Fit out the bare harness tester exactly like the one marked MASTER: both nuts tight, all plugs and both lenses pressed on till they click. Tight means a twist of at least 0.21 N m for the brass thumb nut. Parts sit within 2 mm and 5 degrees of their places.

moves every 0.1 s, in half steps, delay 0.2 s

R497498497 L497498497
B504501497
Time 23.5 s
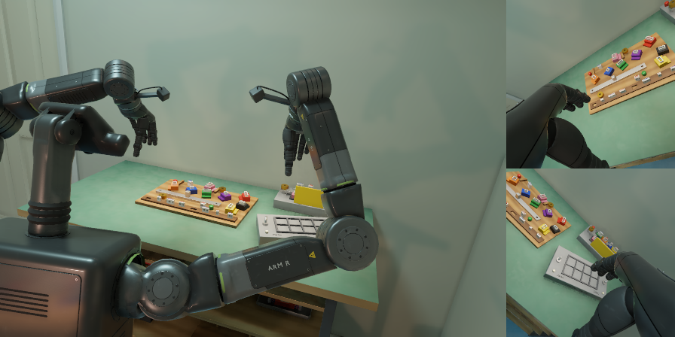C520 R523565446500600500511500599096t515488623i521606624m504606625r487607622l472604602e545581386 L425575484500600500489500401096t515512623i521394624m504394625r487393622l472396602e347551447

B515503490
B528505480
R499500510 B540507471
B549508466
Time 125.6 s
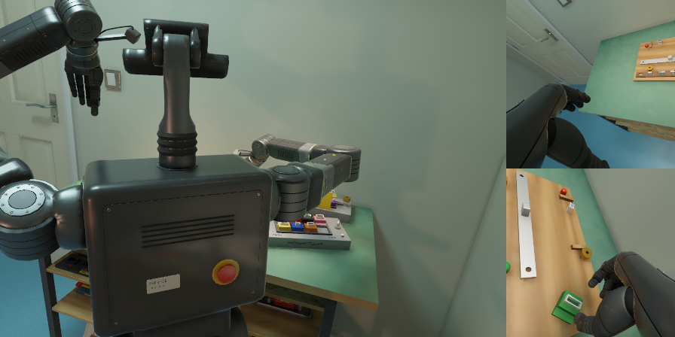C520 R496629552500600500447500585026t515519624i515575625m506544574r491541566l479539559e566572477 L403543456500600500540500408096t515512623i521394624m504394625r487393622l472396602e352535404

Rt500474498i506522499m499543547
Rt500478497i506519497m501553534
Ri505511498m502541515
Ri503506499m501526502
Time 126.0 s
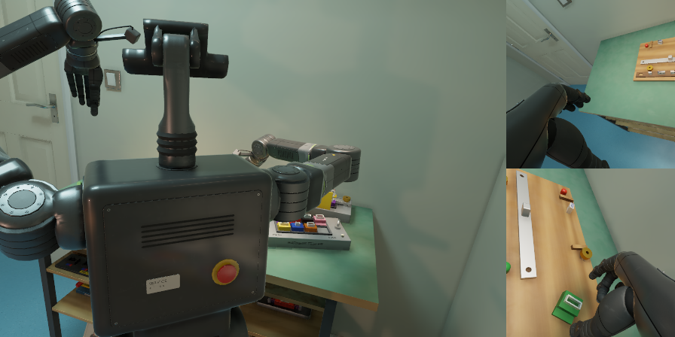C520 R496629552500600500447500585060t515501625i519594627m505559612r491541566l479539559e566572477 L403543456500600500540500408096t515512623i521394624m504394625r487393622l472396602e352535404

hold
hold
R499498497t500505501i500499500m500500499
R497502497t500512502i500494501m500493500
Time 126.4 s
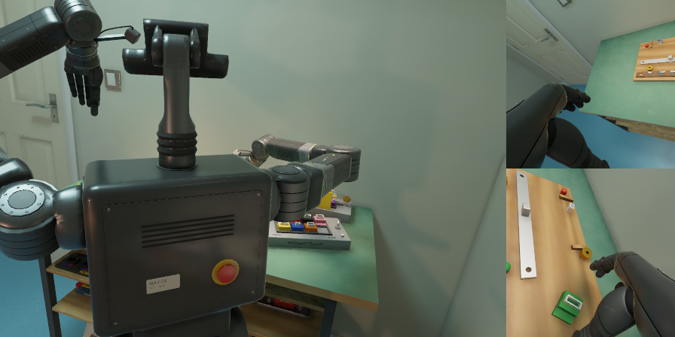C520 R496629552500600500447500585096t515488623i524606624m506604626r491541566l479539559e566572477 L403543456500600500540500408096t515512623i521394624m504394625r487393622l472396602e352535404

R496504494t500516501i500489501m500488500
R496506494t500514500i500486500m500488500
R497508497t500510500i500488500m500488500
R499510497t500511500i500489500m500488500
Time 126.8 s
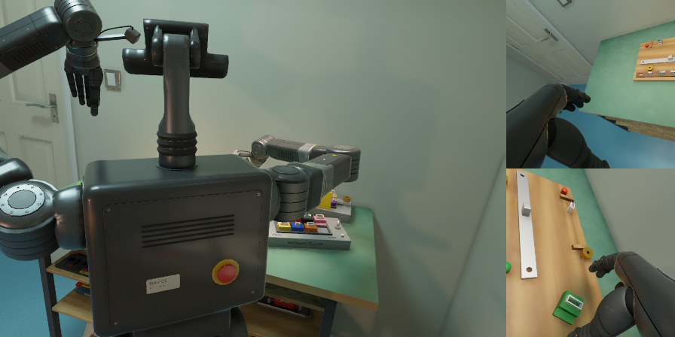C520 R496630552500600500447500585086t515498625i524599625m506599625r491541566l479539559e565573477 L403543456500600500540500408096t515512623i521394624m504394625r487393622l472396602e352535404

R499510497t500510500i500487500m500488500
R499508497i500488500m500488500
R499508497i500494500m500495500
R499506497t500503500i500495500m500495500
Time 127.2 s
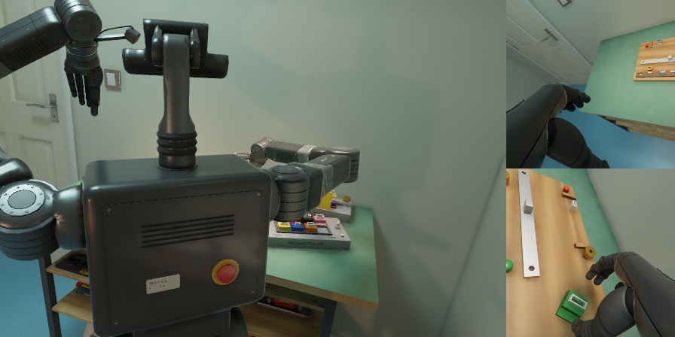C520 R495632551500600500447500585057t515512624i524584625m506584625r491541566l479539559e565573478 L403543456500600500540500408096t515512623i521394624m504394625r487393622l472396602e352535404

R501506498t500503500m500497500
R501506498t500503500
R499506497
R499504497t500507499i500496499m500496499r500500498l500501499
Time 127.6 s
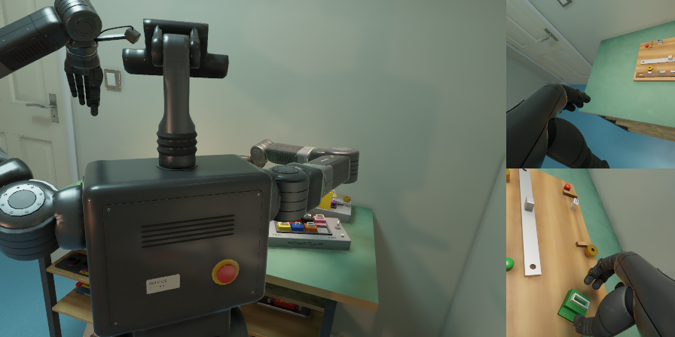C520 R495634551500600500447500585044t515517624i524575625m506576625r491541566l479539559e565574478 L403543456500600500540500408096t515512623i521394624m504394625r487393622l472396602e352535404

Rt500501500i500499500m500499500r499500500l500500501
Ri500501500l500500501
Rl500500501
hold
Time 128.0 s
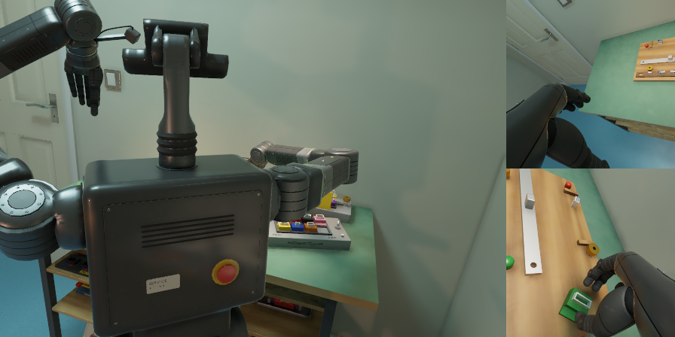C520 R495635552500600500447500585037t515521624i524572625m506573625r490541565l479539559e565575478 L403543456500600500540500408096t515512623i521394624m504394625r487393622l472396602e352535404

hold
R499508497
R499518497
R499522497
R499518497t500503500i500498500m500497500
R499512497t500509500i500492500m500495500
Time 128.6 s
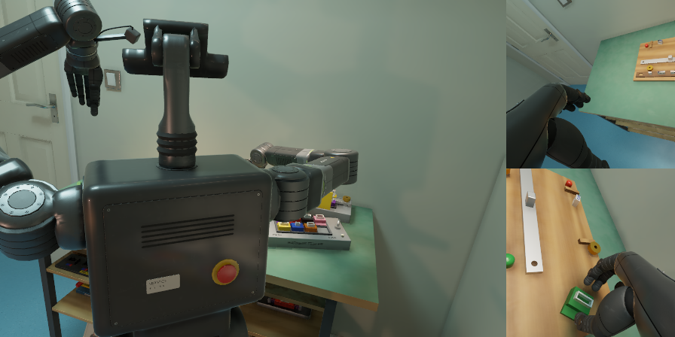C520 R495637551500600500447500585040t515519624i524574625m506574625r490541566l479539560e565575478 L403543456500600500540500408096t515512623i521394624m504394625r487393622l472396602e352535404

R499506497t500510500i500490500
Rt500504500i500496500m500495500
Rt500499500m500495500
Rm500498500
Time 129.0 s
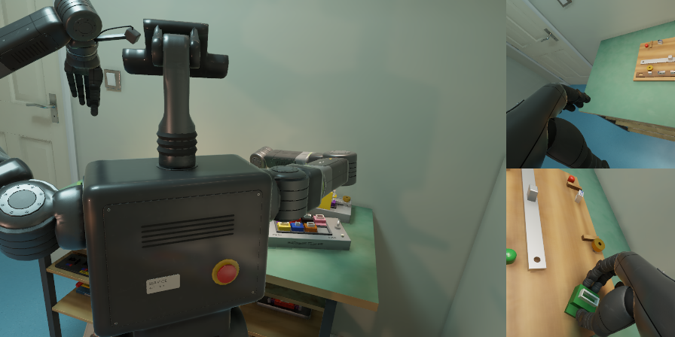C520 R495640551500600500447500585028t515526624i524569625m506570625r490541566l479539560e564576478 L403543456500600500540500408096t515512623i521394624m504394625r487393622l472396602e352535404

R501498498t501516496i499492498m500494497r500500499l500500499
Rt503532489i498485496m500489495r500500497l501500497
R503484497500490500500t505541482i498480493m500483492
R507458492500474500500r500500497
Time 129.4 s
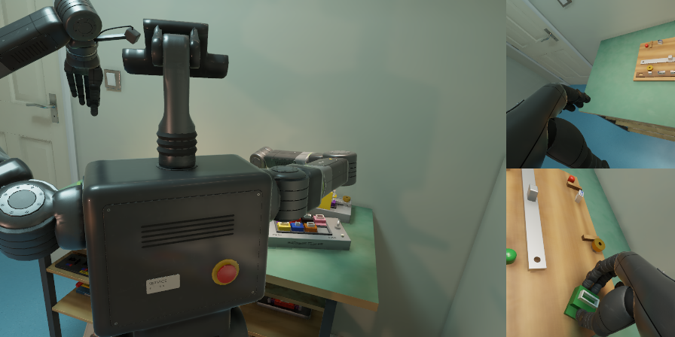C520 R495641551500600500447500585027t515525624i524567625m506567625r490541566l479539560e564576478 L403543456500600500540500408096t515512623i521394624m504394625r487393622l472396602e352535404

R522442480500454500500i497479493m499482492r500500497l501500497
R542444466500436500500
R559452453500424500500t504535485i497480494m498483493r500500497
R575458439500414500500t504533486i498481494m499484493r500501497l500500498e542492464
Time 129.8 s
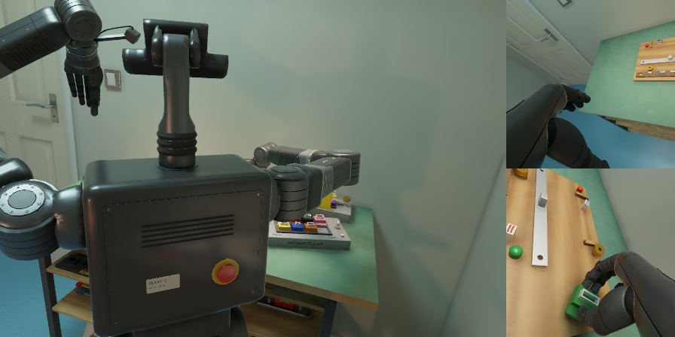C520 R497635550500600500434500575023t515528624i525567625m507567625r490540562l479539556e567575476 L403543456500600500540500408096t515512623i521394624m504394625r487393622l472396602e352535404

R589462428500408500500t503530488i498483494m499486494l500500498e541490463
R601464419497404501500t503527490i498485495m500487495r500501497l500501498
R607468415497404501500t503525491m500488496
R610476410498402499500i498486496r500501498l500501499
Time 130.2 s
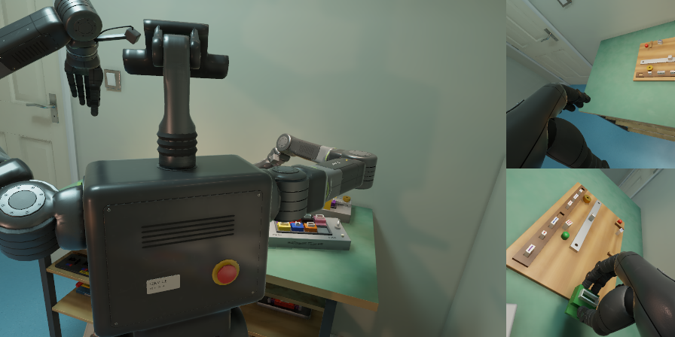C520 R512627539501600501404501528024t515528624i524567625m506567625r490541559l479539553e575573469 L403543456500600500540500408096t515512623i521394624m504394625r487393622l472396602e352535404

R612482410498404499500t503524492m499489496l500501499
R614486411496402499500i498487496r500501499
R614490411496402499500r500501499l500501499
R610496412497400497500
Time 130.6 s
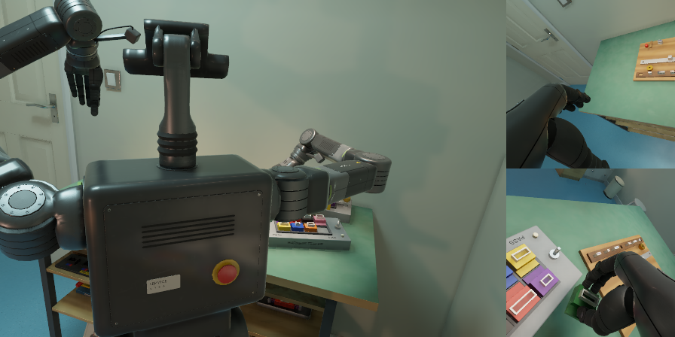C520 R533622522500600502407500464024t515528624i524567625m507568625r490542557l478540552e581573463 L403543456500600500540500408096t515512623i521394624m504394625r487393622l472396602e352535404

R601502417497404497500
R575504439497424497500t503526491i498485496m500488495e517486476 Le500500500
R544506465497450497500t503527490i498485495m500487495e510482489
R526506480499464497500e504480495 Le501498498
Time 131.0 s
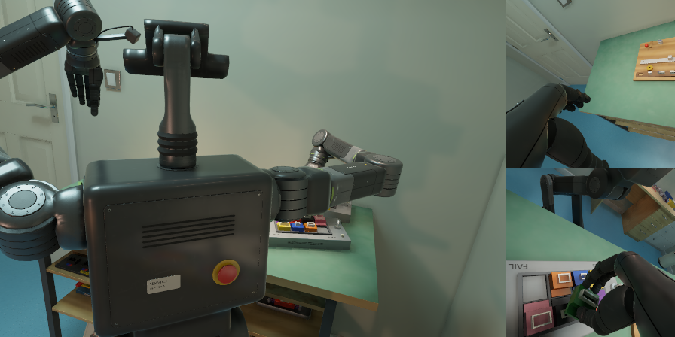C520 R554621505499600501449501414024t515528624i524567625m506567625r490543556l478541551e586572456 L403543456500600500540500408096t515512623i521394624m504394625r487393622l472396602e352535404

R521508482499470497500e504482495 Le501498498
R519506481498472499500e505484493 Le501498498
R519506481498472499500t504528490e505484491 Le501498498
R519510481500470500500e505490493
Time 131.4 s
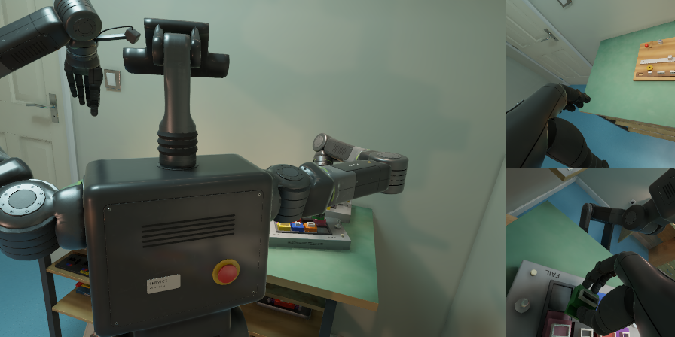C520 R562623500500600501477500403024t515528624i524567625m507567625r490543556l478541551e587568454 L403543456500600500540500408096t515512623i521394624m504394625r487393622l472396602e352535403

R515526486501470498500 Le501504504
R510536491501472498500
R504528495499482497500
R501508498500492500500
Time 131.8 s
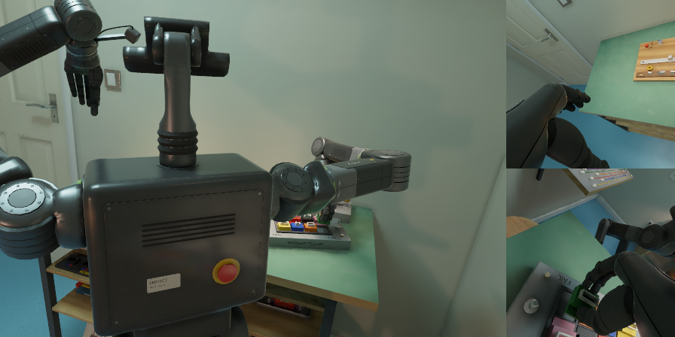C520 R565626497500600500497500400024t515528624i524567625m507567625r490543556l478541551e588567452 L403542456500600500540500408096t515512623i521394624m504394625r487393622l472396602e352534403

hold
hold
R498498499
R498504499499502497500
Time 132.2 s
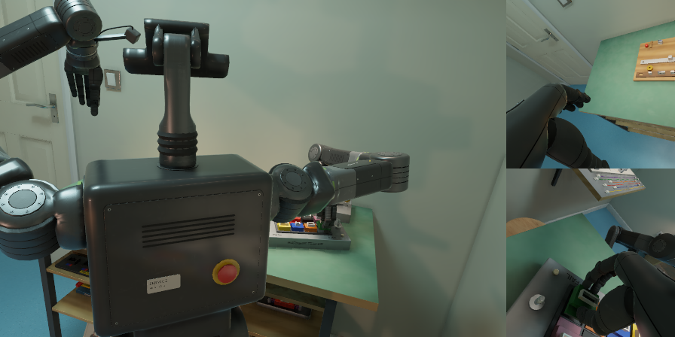C520 R566630496500600500505500400024t515528624i524567625m507567625r490543556l478541551e588567453 L403543456500600500540500408096t515512623i521394624m504394625r487393622l472396602e352535404

R496510501499504497500
R496512499
R498510499t503521494i498489497m499490497
R499508497t501507498i499496499m500497499
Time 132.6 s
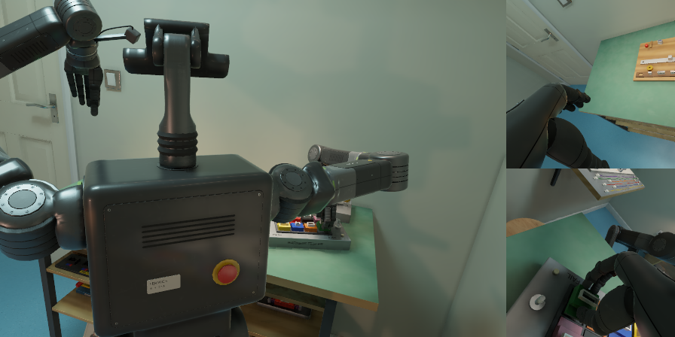C520 R566631496501600500504500400024t515528624i524567625m507567625r490543556l478541551e588567453 L403543456500600500540500408096t515512623i521394624m504394625r487393622l472396602e352535404

R498506499t500499500i500501500m500501500
R498504499t500499500i500501500
Rt500499500i500502500m500502500
Rt500498500i500502500m500502500
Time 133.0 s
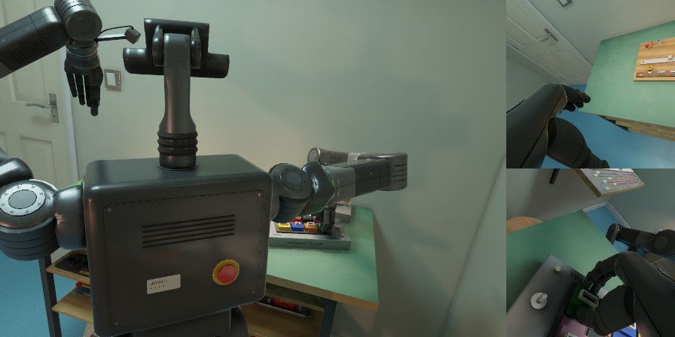C520 R566633496501600500503500400026t515526624i524567625m507568625r490543556l478541551e587567454 L403543456500600500540500408096t515512623i521394624m504394625r487393622l472396602e352535404

Rt500497500i500503500m500504500
Rm500503500
R496486499500504500500t500497500i500501500m500501500r500500503l500499503
R491466501500512500500t500499500r500499504
R471456511500528500500r500498507l501498506
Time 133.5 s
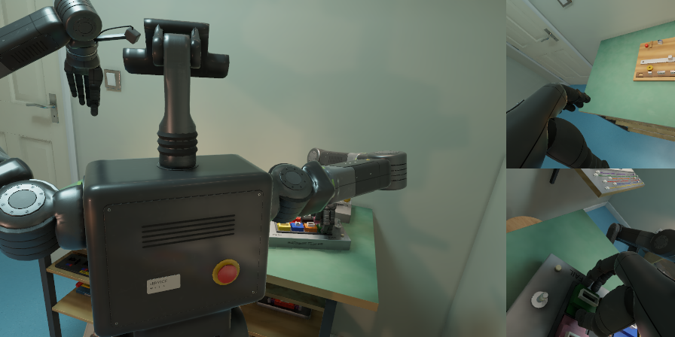C520 R566634497501600500503500400033t515523624i524571625m507572625r490543556l478541551e587567454 L403543456500600500540500408096t515512623i521394624m504394625r487393622l472396602e352535404

R439460527500546500500e482492526 Le502498501
R415470538498554499500r500500504l500500503
R408482539498552499500r500500502l500500502
R415488536500542500500r500500502l500500502
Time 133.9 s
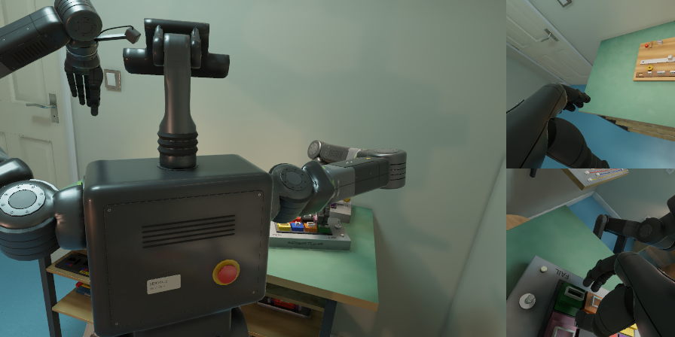C520 R560627499501600499486500401034t515522624i524571625m507572625r490541562l479539556e586566456 L403543456500600500540500408096t515512623i521394624m504394625r487393622l472396602e352535404

R433494527502528501500
R456496516502516501500r500500502
R478498507r500499501l501500501
hold
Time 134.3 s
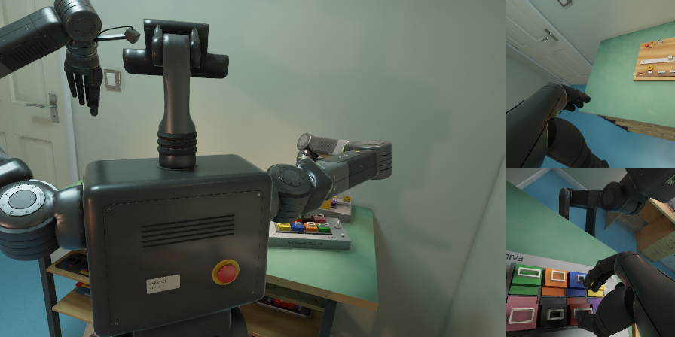C520 R544625507501600498458499409034t515522624i524571625m507572625r490541565l478539559e580563464 L403543456500600500540500408096t515512623i521394624m504394625r487393622l472396602e352535403

hold
hold
hold
hold
Rt500496501i499505501m499496498
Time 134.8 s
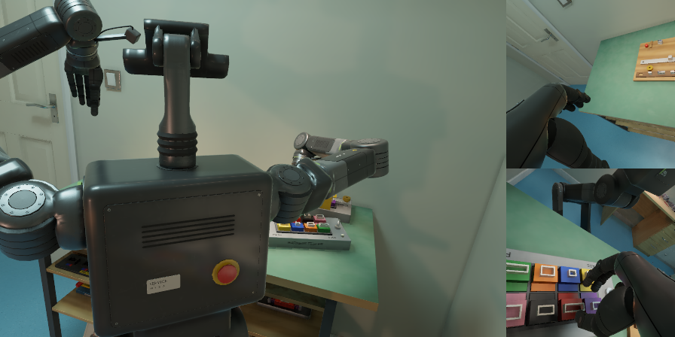C520 R541625508501600499455499411034t515522624i524571625m507572625r490540566l479539560e579563465 L403543456500600500540500408096t515512623i521394624m504394625r487393622l472396602e352535404

Rt500486502i497516502m498483487
Rt500475501i495526501m498475470
Rt500471498i493526498m500477456
Rt500478497i494519496
Ri498509497m501496483
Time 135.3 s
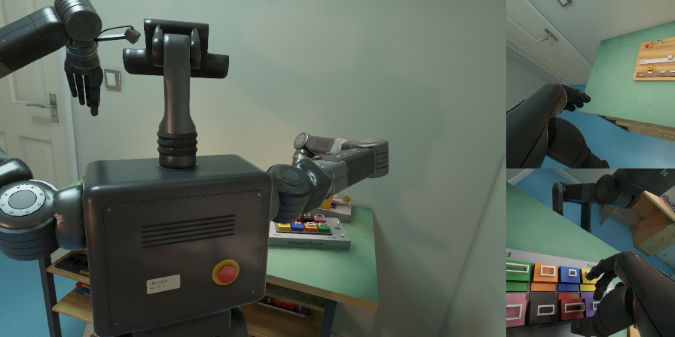C520 R541625508501600499455499411052t515504626i520592628m505550604r490540566l479539560e579563465 L403543456500600500540500408096t515512623i521394624m504394625r487393622l472396602e352535404

Ri498504498m501499494
Ri499502499m500500495
R496496499500502500500t500504501i499498500
R478496507500506500500t500509501i499494500
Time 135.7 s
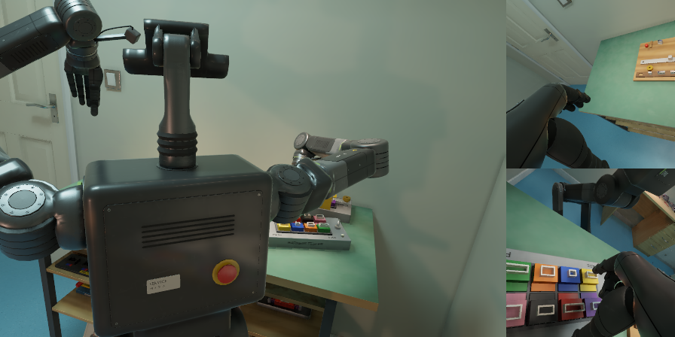C520 R541625508501600499455499411069t515488623i516603625m506543578r490540566l479539560e579563465 L403543456500600500540500408096t515512623i521394624m504394625r487393622l472396602e352535404

R453496519500512500500t500515501i500489500
R423498532500520500500t500514501
R402498542500526500500t500512500i500490499
R390498548499532502500t500513500i500488500
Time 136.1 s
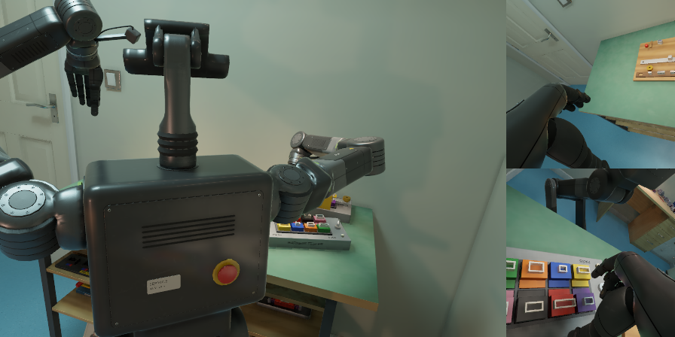C520 R536625511501600498450499413053t515500624i515593626m506543574r490540566l479539560e577562467 L403543456500600500540500408096t515512623i521394624m504394625r487393622l472396602e352535403

R385496548499536502500t500512500i500487500
R383496550501540503500t500511500i500487500
R382496552501542503500t500510500i500488500
R382498552501542503500t500509500i500489500
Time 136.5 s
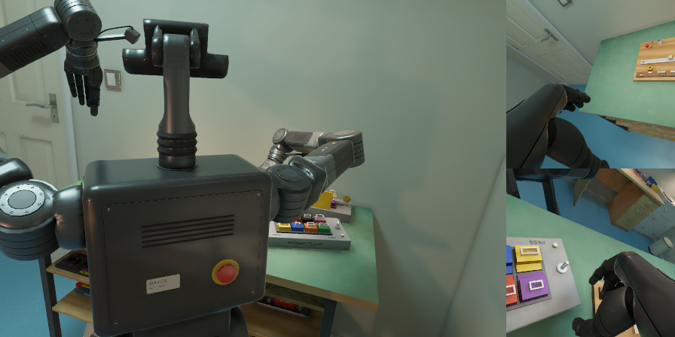C520 R514625520500600497432498427032t515514625i515579625m506543574r490540566l479539560e566561477 L403543456500600500540500408096t515512623i521394624m504394625r487393622l472396602e352535403

R380498551501544503500t500509500i500496500
R380498551501546503500t500503500i500496500
R383498550501548503500t500504500
R383502550501552503500t501508498i501490498m500500499r500500499l500500499
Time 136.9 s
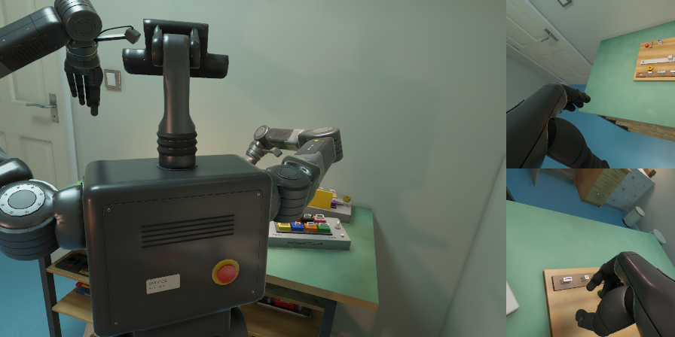C520 R491625531498600497414497449016t515525625i515569625m506543574r490540566l479539560e553562484 L403543456500600500540500408096t515512623i521394624m504394625r487393622l472396602e352535404

R383502550503554503500t500502500i500498500m500501500r500501500l500499500e437518522
R382506552503558503500t501510498i501491498m500500499r500500499l500500499e435512517
R385508550503562503500t499497501i499504501m500500501r500500501l500500501
R392514547504566501500
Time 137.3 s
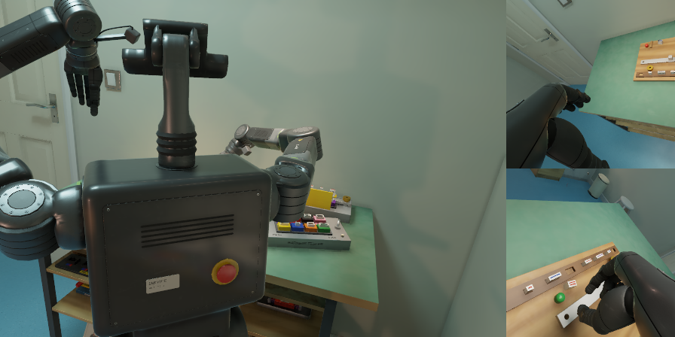C520 R468626542496600498402496482009t516530624i516563625m506543573r490540566l479539559e540565490 L403543456500600500540500408096t515512623i521394624m504394625r487393622l472396602e352535404

R404520542504566501500
R432528529503556503500
R463534514503544503500t500499500
R488524504504526501500e489490500
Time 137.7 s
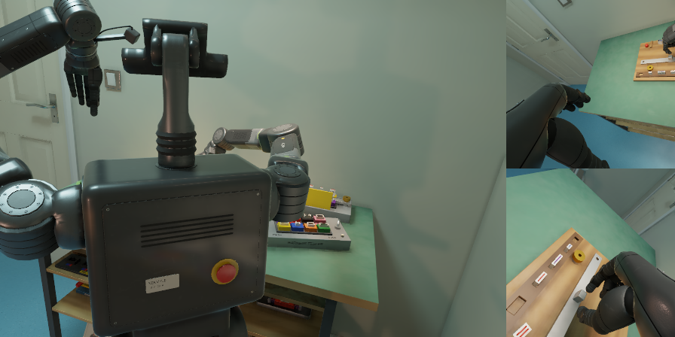C520 R447630551495600500403495525012t515528625i515566625m506543574r490540566l479539560e526565492 L403543456500600500540500408096t515512623i521394624m504394625r487393622l472396602e352534403

R499508502504510501500e496490499
hold
hold
R501498498
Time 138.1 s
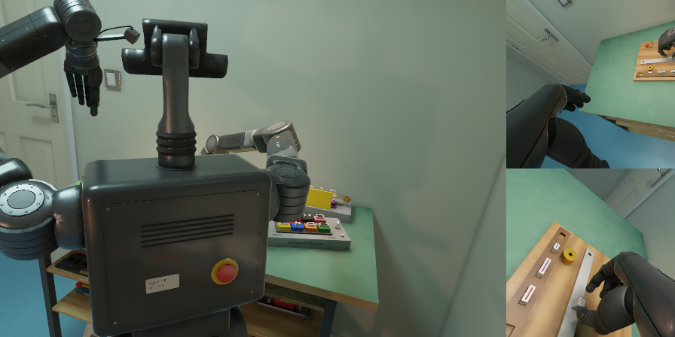C520 R444634553494600502408494540012t515527625i515566625m506543574r490540566l479539560e523563492 L403543456500600500540500408096t515512623i521394624m504394625r487393622l472396602e352534403

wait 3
R501498496
hold
R503498499
hold
hold
R501506496
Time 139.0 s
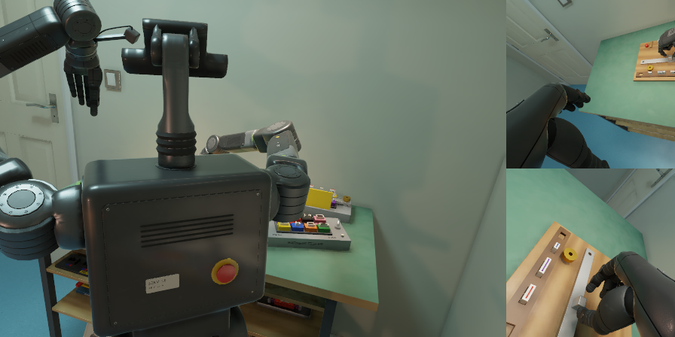C520 R444634553494600503408493540012t515527625i515566625m506543574r490540566l479539560e523563492 L403543456500600500540500408096t515512623i521394624m504394625r487393622l472396602e352534403

R501514496
R501518496
R501512498t500504500i499498500
R501508498t500506500i500495500
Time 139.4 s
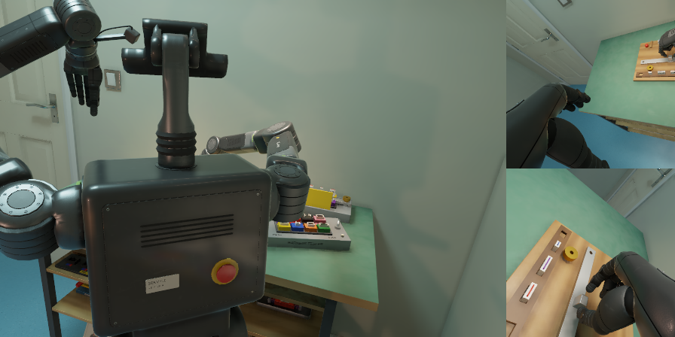C520 R445636552494600502408494540012t515527625i515566625m506543574r490540566l479539560e523564492 L403543456500600500540500408096t515512623i521394624m504394625r487393622l472396602e352534403

R501504498
Rt500505500i500495500
Rt500505500i500495500
Rt500501499i500498499
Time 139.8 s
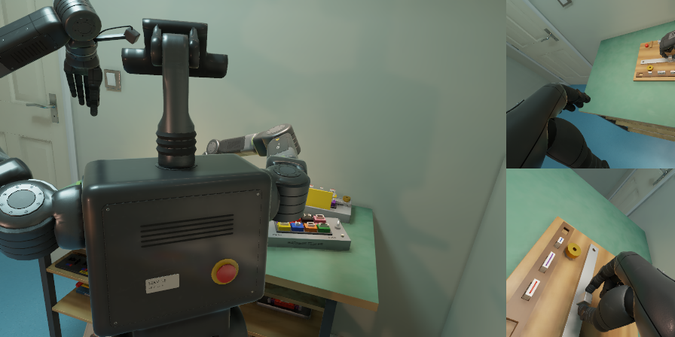C520 R445638552494600503408494540006t515532625i515563626m506543574r490540566l479539560e523566492 L403543456500600500540500408096t515512623i521394624m504394625r487393622l472396602e352534403

Rt501506498i501493498m500500499r500500499l500500499
Rt501511496i502489496m500500497r500500497l500500497
R503484497t501515495i502486495l501500497
R511458493500498500500m500500497r500500497
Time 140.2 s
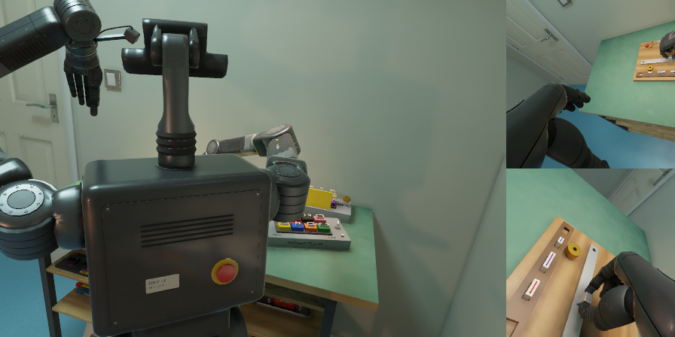C520 R445638552494600503408494540003t515533624i515561625m506543574r490540566l479539559e523566492 L403543456500600500540500408096t515512623i521394624m504394625r487393622l472396602e352534403

R536436483500494500500m500500497r500500497l501501497
R572428464500488500500m500500497e582452484
R603438449500486500500m500500497r500500497e612454472
R620450443500486500500m500500497r500500497l500500498
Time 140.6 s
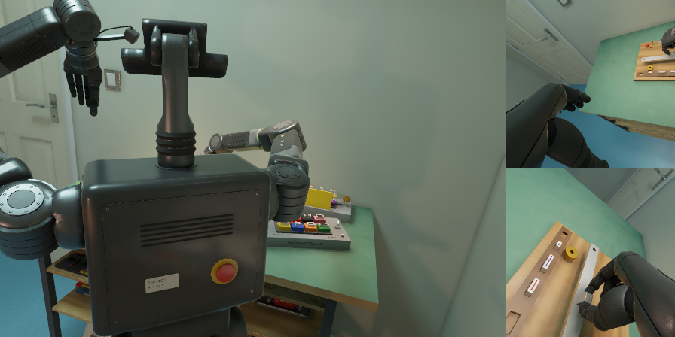C520 R449631550494600502407494537003t515534624i516560625m506544570r491540562l479540556e527562492 L403543456500600500540500408096t515512623i521394624m504394625r487393622l472396602e352534403

R628462439498488499500
R630468438498488499500t502514496m500500497r500501497l500500498
R628474437498488499500
R630476438498488499500m500500497l500501498
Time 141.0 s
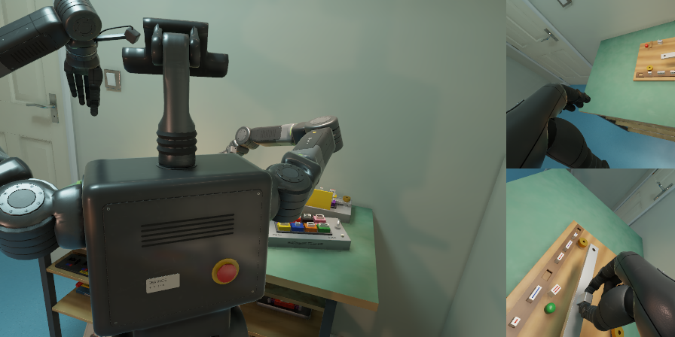C520 R473622539494600502404494529003t515534624i516560625m506544567r491540559l479540553e551555484 L403543456500600500540500408096t515512623i521394624m504394625r487393622l472396602e352534403

R631478436498488499500r499501499
R631482436498488499500
R631486436499490497500m500501498r499501499l500501499
R630488438499490497500
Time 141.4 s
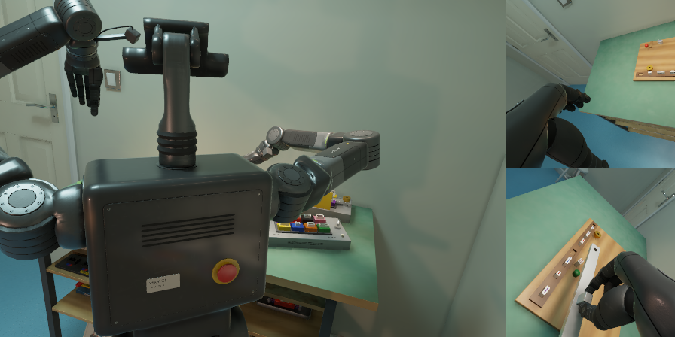C520 R498618527494600502403493521003t515534624i516560625m506544564r490541557l479541551e574559469 L403543456500600500540500408096t515512623i521394624m504394625r487393622l472396602e352534403

R633490437498488499500
R631494436498486499500t501514495r500502499
R628498437498486499500e540552410
R623504442498486499500e528554421
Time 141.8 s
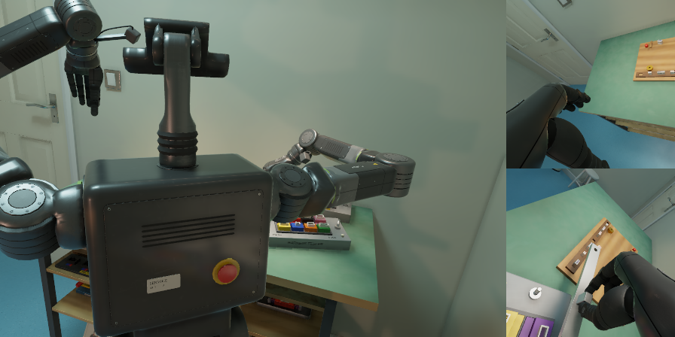C520 R524616515494600502401493514003t515534624i516560625m506545562r490542556l478542551e590569450 L403543456500600500540500408096t515512623i521394624m504394625r487393622l472396602e352535403

R601514453498488499500
R569528467499488497500
R536530481499492497500
hold
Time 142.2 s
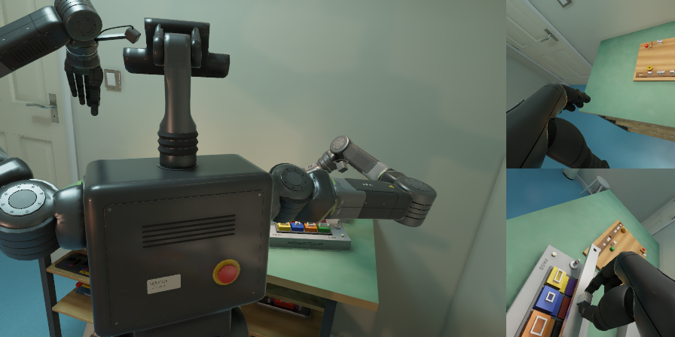C520 R546618504493600501400493506003t515534624i516560625m506545562r490543556l478542551e596579434 L403542456500600500540500408096t515512623i521394624m504394625r487393622l472396602e352535403

R501502498498498499500
hold
R500496500
hold
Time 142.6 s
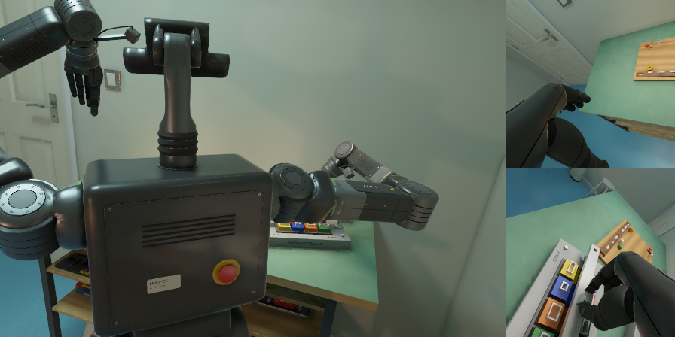C520 R549622502494600500400494503003t515534624i516560625m506545562r490543556l478542551e596580432 L403543456500600500540500408096t515512623i521394624m504394625r487393622l472396602e352535403

hold
R497500501501498498500
R499504502503498499500
R499504502503498499500
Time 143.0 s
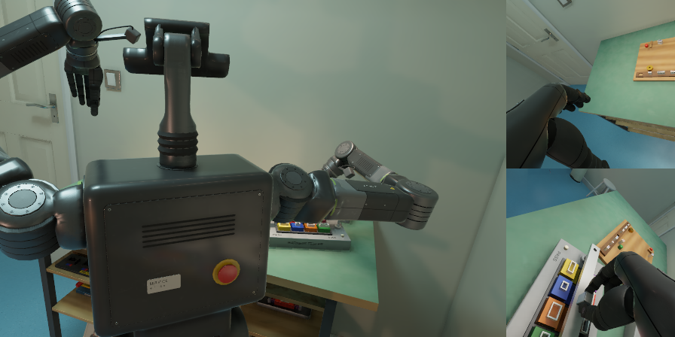C520 R550622503494600500400494503003t515534624i516560625m506545562r490543556l478542551e596580432 L403543456500600500540500408096t515512623i521394624m504394625r487393622l472396602e352535403

hold
hold
hold
hold
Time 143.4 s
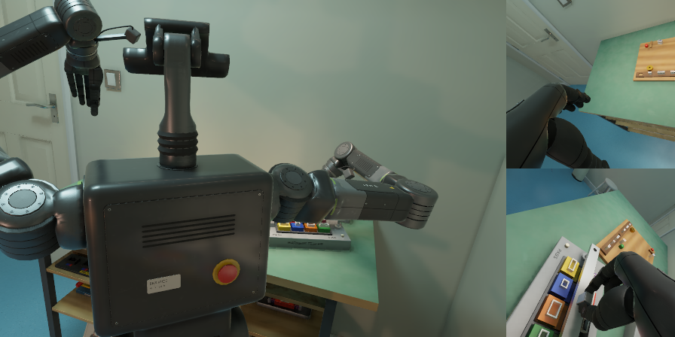C520 R550623503495600501400495501003t515534624i516560625m506545562r490543556l478542551e596580432 L403543456500600500540500408096t515512623i521394624m504394625r487393622l472396602e352535403

hold
R496496499
hold
hold
R498496499
